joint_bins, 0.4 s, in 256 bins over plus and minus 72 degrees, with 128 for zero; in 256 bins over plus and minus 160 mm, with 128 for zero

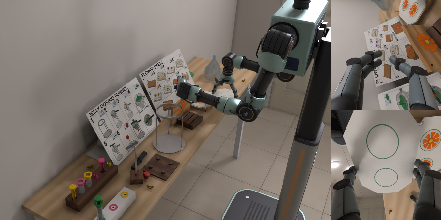R joints -3 -4 96 -5 -91 1, 406 -218 93, 3 -2 -100, 100 -3 3, 126, tips 0 -74 145, 12 69 147, -12 70 147. L joints 6 0 88 61 -63 -74, 569 53 251, 49 -78 -39, -17 36 -92, 16, tips 0 17 145, 12 -16 147, -12 -16 147. Torso joints 914. Base. Camera -184 1579 1229, 40 -73 -56, -87 -49 1

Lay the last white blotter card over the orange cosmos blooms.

136 129 118 129 130 129 226 128 125 127 128 130 127 128 130 127 128 128 128 128 128 128 33 128 128 128 128 128 128 128 128 128 128 128 128 128
